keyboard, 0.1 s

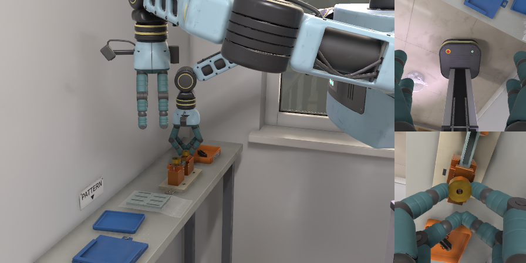R -31 535 1503, 0 100 0, -100 0 7, 17, tips 18 -17 130, 19 16 131, -19 6 127, -19 -3 126. L -81 258 933, 0 100 0, -8 0 100, 112, tips 19 66 131, 19 -66 131, -19 -66 131, -19 66 131. Base. Camera 618, 0 30 95, 100 -1 0

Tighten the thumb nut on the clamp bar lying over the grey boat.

R> d2 e6 x15
